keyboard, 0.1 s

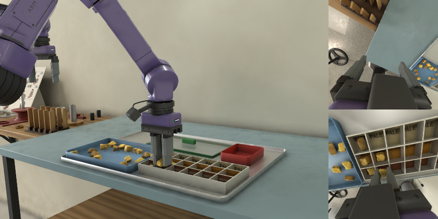R -13 279 855, 0 100 0, 80 0 -60, 21. L -454 97 1299, 0 100 0, 95 0 -33, 94. Base. Camera 327, -1 17 99, 100 3 0

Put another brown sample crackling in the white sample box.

R> z15
